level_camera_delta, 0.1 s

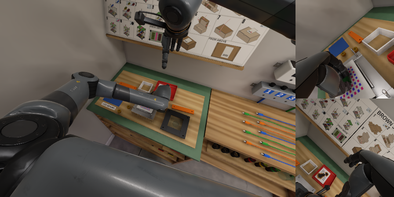R 77 257 377, 0 100 0, 27 0 96, 96, tips 17 -13 122, 29 106 123, 6 107 125, -18 107 121. L -7 633 388, 0 100 0, 91 0 -42, 10, tips 16 -34 123, 25 -61 124, 6 -60 124, -13 -42 57. Base. Head 16 56. Camera 710, 0 83 56, 100 0 0

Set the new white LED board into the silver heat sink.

R500500500 L500504500500501500490t503478491i499511496m500511495r500501500 B500500500 E500500
